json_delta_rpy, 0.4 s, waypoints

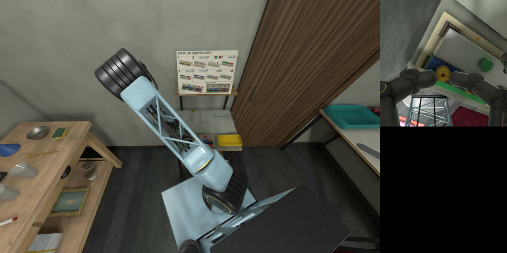R 560 9 48, 1 -11 -99, 7 -99 11, 17, tips 0 -22 158, 30 95 176, 0 18 161, -30 100 174. Camera 9 171 936, 57 -27 -78, -43 -90 0

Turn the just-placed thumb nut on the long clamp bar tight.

{"arm": {"position": {"x": -0.2, "y": 0.1, "z": 0.2}, "grip": 0.17, "thumb": {"thumb_x": 0.0, "thumb_y": -3.4, "thumb_z": 0.0}, "index": {"index_x": 0.0, "index_y": 21.8, "index_z": -12.3}, "middle": {"middle_x": 0.0, "middle_y": 4.4, "middle_z": -0.5}, "ring": {"ring_x": 0.0, "ring_y": 16.5, "ring_z": -11.3}}}
